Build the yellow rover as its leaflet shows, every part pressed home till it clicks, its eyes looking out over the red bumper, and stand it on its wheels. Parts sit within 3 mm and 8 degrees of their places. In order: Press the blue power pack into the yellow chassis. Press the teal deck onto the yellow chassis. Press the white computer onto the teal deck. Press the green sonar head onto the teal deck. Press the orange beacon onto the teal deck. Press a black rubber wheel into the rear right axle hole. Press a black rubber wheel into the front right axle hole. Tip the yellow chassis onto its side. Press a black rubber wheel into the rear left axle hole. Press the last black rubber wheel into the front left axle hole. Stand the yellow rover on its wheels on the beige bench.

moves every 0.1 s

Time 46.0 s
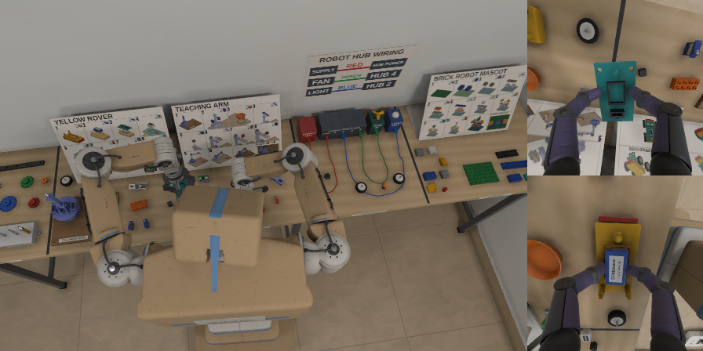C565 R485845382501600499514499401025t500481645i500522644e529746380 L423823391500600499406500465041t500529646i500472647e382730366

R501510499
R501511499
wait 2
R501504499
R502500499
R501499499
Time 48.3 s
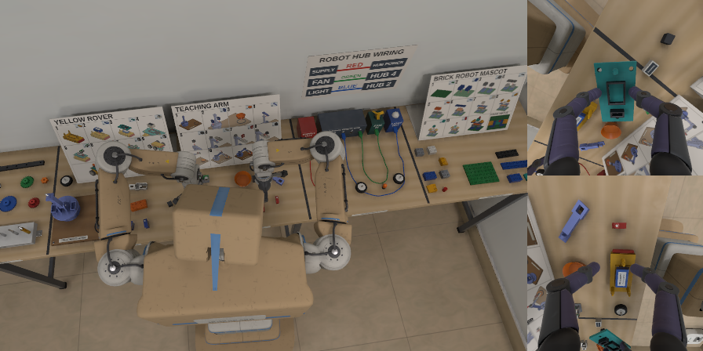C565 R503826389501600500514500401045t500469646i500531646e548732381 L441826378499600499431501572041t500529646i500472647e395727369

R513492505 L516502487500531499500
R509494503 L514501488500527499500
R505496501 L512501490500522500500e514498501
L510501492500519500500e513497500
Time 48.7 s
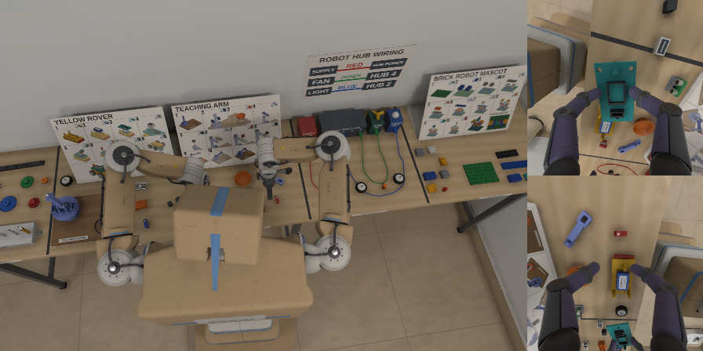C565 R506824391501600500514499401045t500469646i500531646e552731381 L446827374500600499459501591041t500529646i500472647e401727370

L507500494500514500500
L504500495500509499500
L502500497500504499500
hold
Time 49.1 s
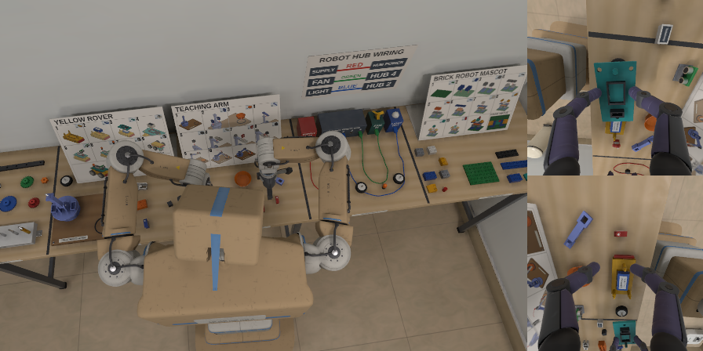C565 R506824391501600500514499401045t500469646i500531646e552731380 L448827373500600499473501596041t500529646i500472647e404727370

hold
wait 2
L499498498
R499499498 L498499498
R498499498
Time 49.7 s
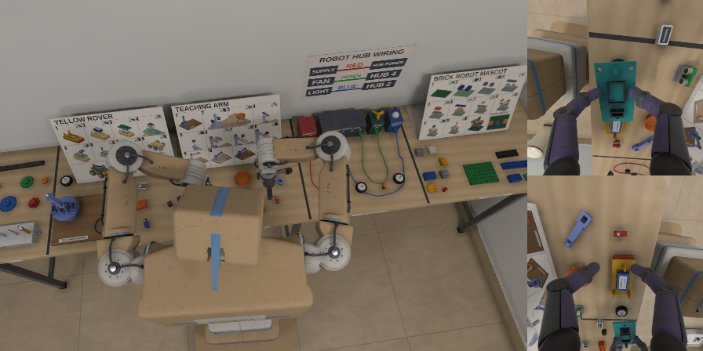C565 R506824391501600500514499401045t500469646i500531646e552731381 L448827372500600499473501596041t500529646i500472647e403727370

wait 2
R500499499
hold
B493495497
B482488492
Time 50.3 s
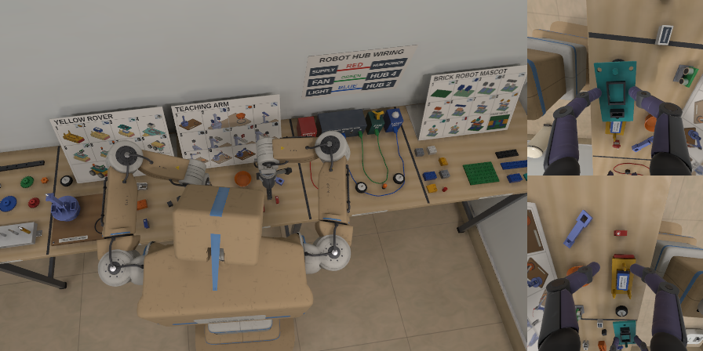C565 R505825391501600500514499401045t500469646i500531646e552731380 L448828372500600499473501596041t500529646i500472647e404727369

B472481487
L503497495501501501500 B471480487
L501498498 B477484490
B490490493
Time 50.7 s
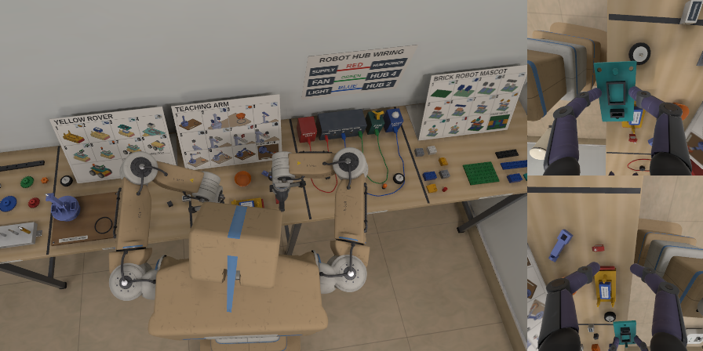C565 R518824378501600500511500401045t500469646i500531646e563731367 L460827361499600499477500597041t500529646i500472647e415726362

B502486489
B510474479
B513464471
L508497497500500501500 B513463470
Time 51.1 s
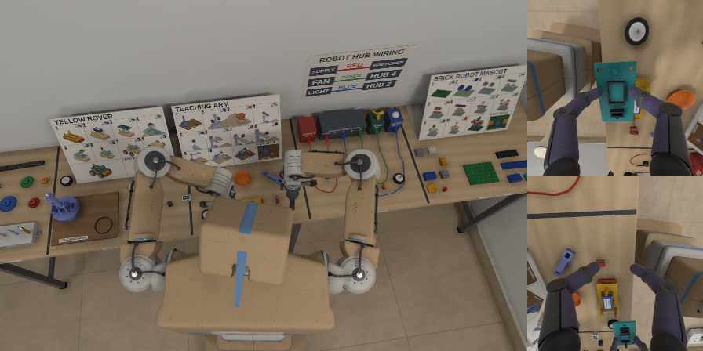C565 R531825381502600499505499400045t500469646i500531646e577731365 L472828367500600499482501598041t500529646i500472647e429727368

B510472477
B506486489
hold
hold
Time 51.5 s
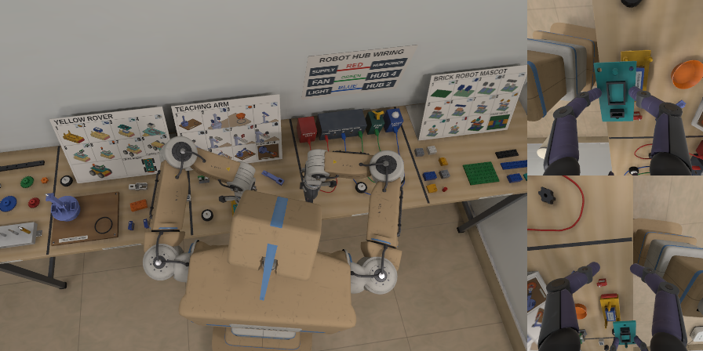C565 R543824381501600499501499400045t500469646i500531646e586731365 L483827370499600499486501599041t500529646i500472647e438726373

L499499499
hold
hold
hold
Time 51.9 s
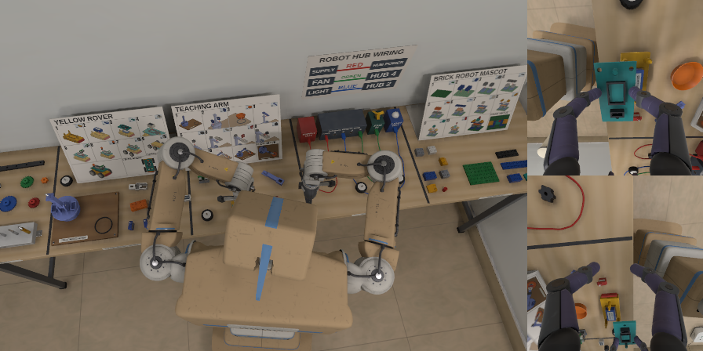C565 R543825381501600499501499400045t500469646i500531646e587731365 L483827370499600499486501599041t500529646i500472647e439727373

hold
L499504500
L500510500
L501510500
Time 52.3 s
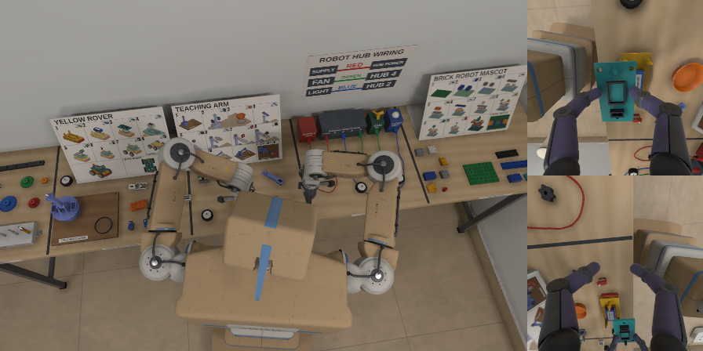C565 R542824381501600499501499400045t500469646i500531646e587731365 L483830370499600499486501599041t500529646i500472647e439728374

L500507500
L500505499
L499504499
L500502499
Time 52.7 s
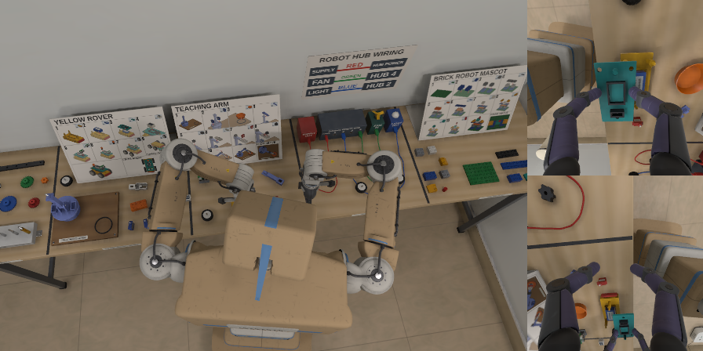C565 R543825381501600499501499400045t500469646i500531646e587731365 L483833370499600499486501599041t500529646i500472647e440731374

L500501499
hold
hold
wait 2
L499498499499500500500
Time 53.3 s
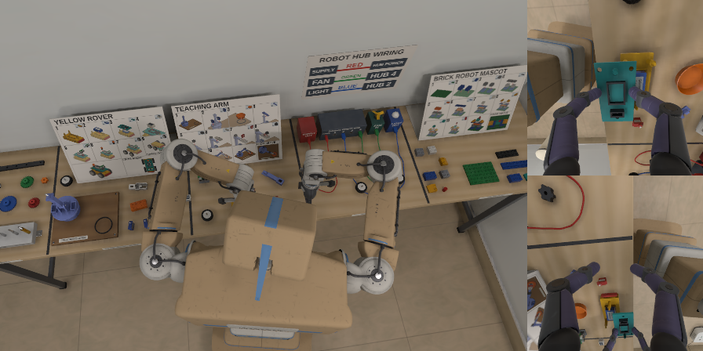C565 R543824381501600499501499400045t500469646i500531646e587731365 L483833370499600499486501599041t500529646i500472647e440731374

L500498499
hold
hold
hold
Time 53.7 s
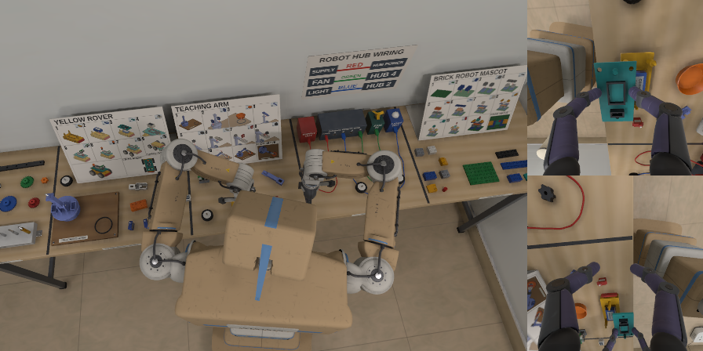C565 R543825381501600499501499400045t500469646i500531646e587731365 L483833370499600498486502599041t500529646i500472647e440731374

L498500508
L497501517
L497502522501500499500
L497502520
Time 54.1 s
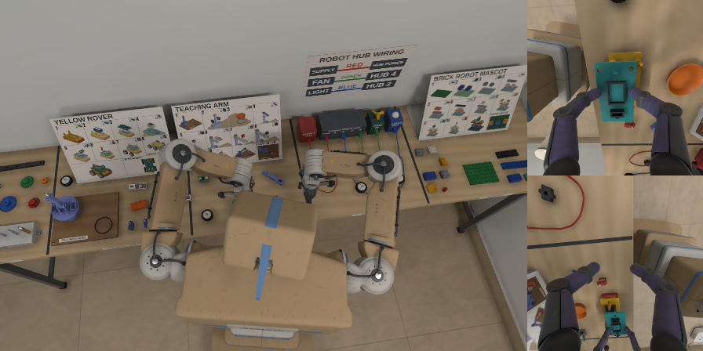C565 R543825381501600499501499400045t500469646i500531646e587731365 L483834378500600498486502599040t500529646i500472647e439732375

L497504514
L498504507
L500503503
L500500500
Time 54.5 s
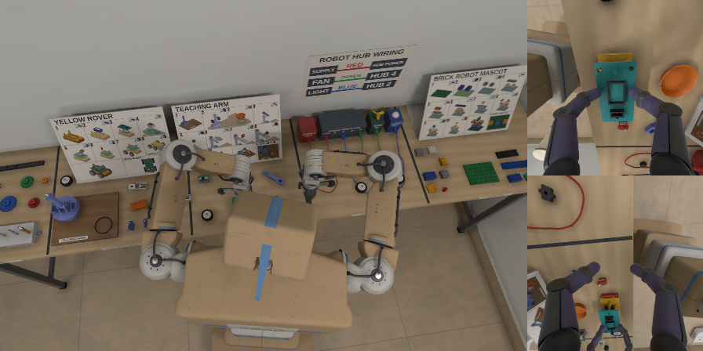C565 R542824381501600499501499400045t500469646i500531646e587731365 L482836381500600498486502599040t500529646i500472647e439733375

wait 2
L500499499
L500500499
L500502499500501501500
L500503499
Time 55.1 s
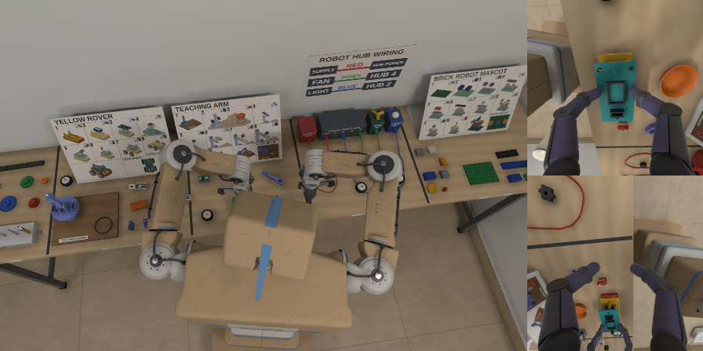C565 R543824381501600499501499400045t500469646i500531646e587731365 L482836381500600498486502599040t500529646i500472647e439734375

L500504499500500500500
L499506499
L499508499
L499509499
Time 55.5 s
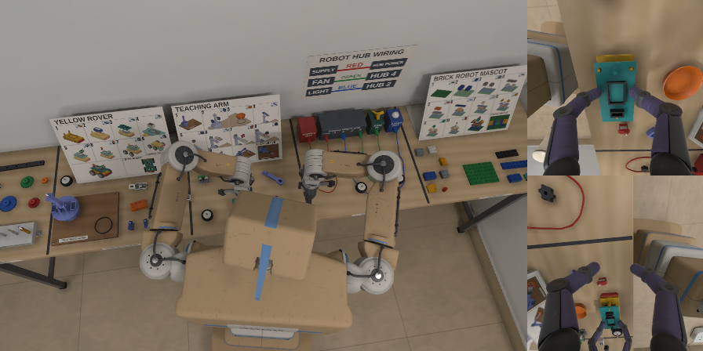C565 R542824381501600499501499400045t500469646i500531646e587731365 L482839381500600498487502599040t500529646i500472647e440736375

L500509499
L500510499
hold
L499509499
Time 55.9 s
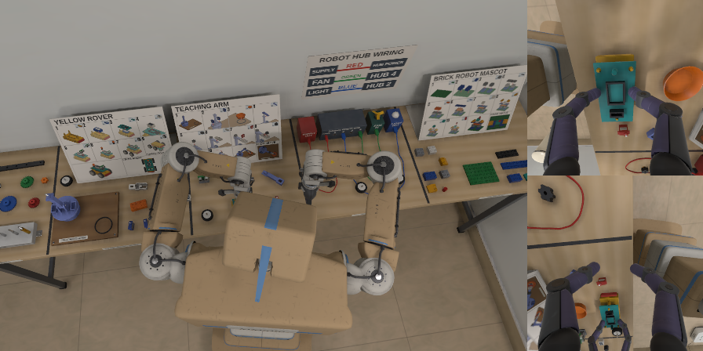C565 R542824381501600499501499400045t500469646i500531646e587731365 L482840381500600498487502599041t500528646i500471647e440737375

hold
hold
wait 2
L499504498
L499500498
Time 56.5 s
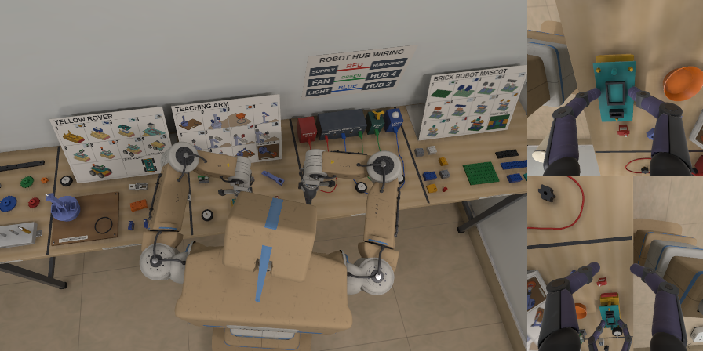C565 R543825381501600499501499400045t500469646i500531646e587731365 L482840381500600498487502599041t500528645i500471647e440737375

L499499498
hold
hold
L499498498t500466485i500550472
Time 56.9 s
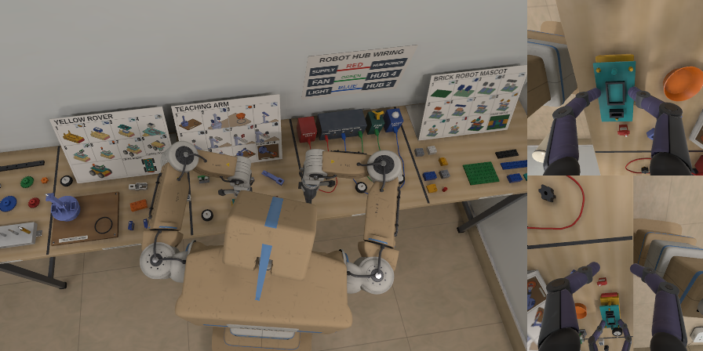C565 R543824381501600499501499400045t500469646i500531646e587731365 L482840381500600498487502599041t500528645i500471647e439737375

Lt500482494i500531488
L500496499t500501500i500505498
L500494500t500508501i500494500
L500487500t500509501i500493500
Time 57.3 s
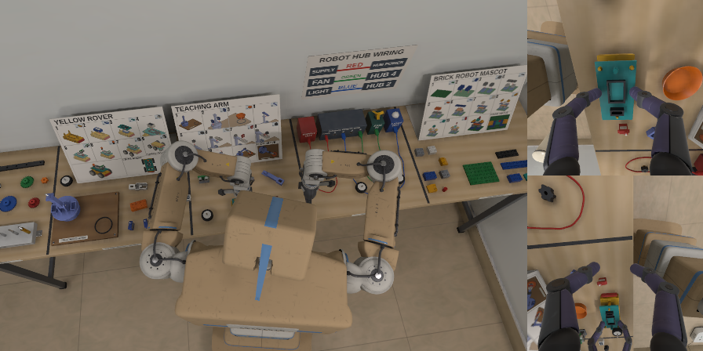C565 R543824381501600499501499400045t500469646i500531646e587731365 L482838381500600498487502599045t500532646i500470646e439736375

L497481499t500508500i500491500
L484478501t500503500i500496500
L468480504
L450489508500499500500t500499500
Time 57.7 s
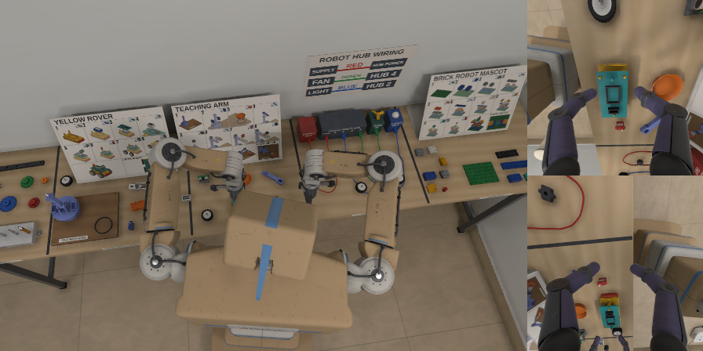C565 R543824381501600499501499400045t500469646i500531646e587731365 L473831383500600499486501599056t500537646i500464647e432730374

L439498510e450493493
L436504510501499500500e449498490
L437506510e448510488
L442507509501499501500e453516487
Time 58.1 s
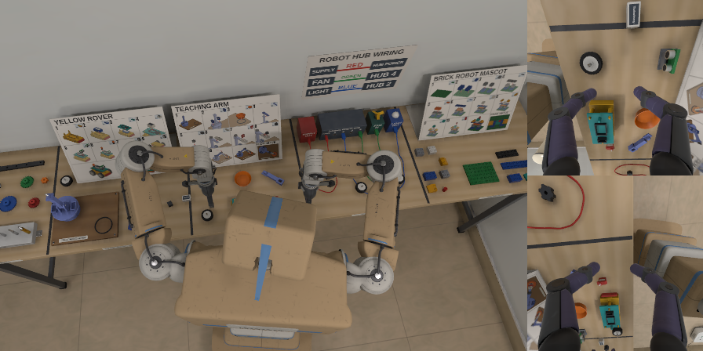C565 R542824381501600499501499400045t500469646i500531646e587731365 L448833387500600500485501599055t500536646i500464647e410730371

L448507508e460517486
L455506507500499501500e467513486
L462505506500499500500e474512487
L469504505501499500500e478512488
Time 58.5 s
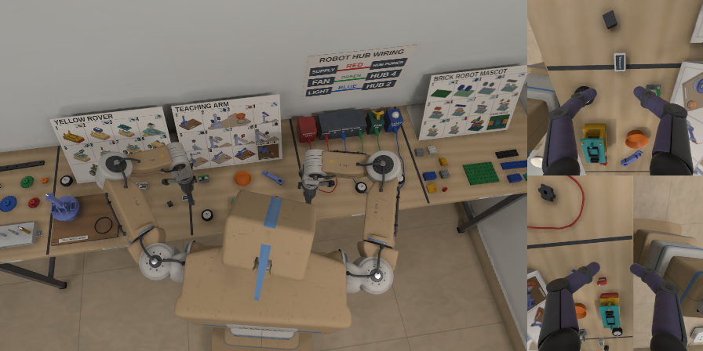C565 R542825381501600499501499400045t500469646i500531646e587731365 L431835390500600499484501599055t500536646i500464647e394735364

L475503503
L482502502
L488502501
hold
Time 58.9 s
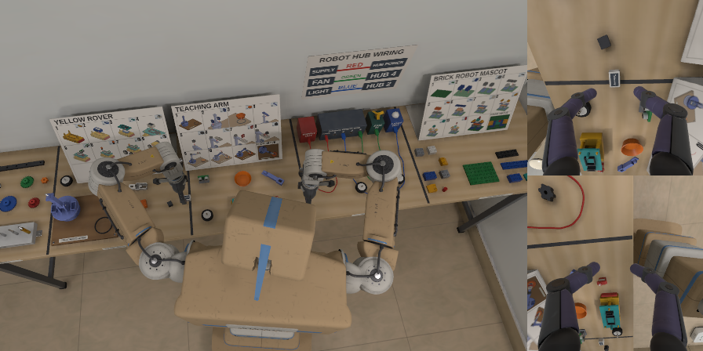C565 R542824381501600499501499400045t500469646i500531646e587731365 L422837392500600500483500599055t500536646i500464647e389738361

L499499499
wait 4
L502498499
hold
L502498499
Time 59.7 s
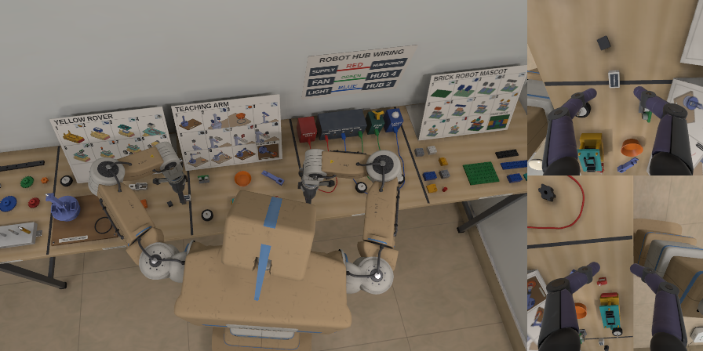C565 R542824381501600499501499400045t500469646i500531646e587731365 L422837392500600500484500599055t500536646i500464647e389738361

hold
hold
hold
L501508499t500495500i500505500
L500518498500499501500
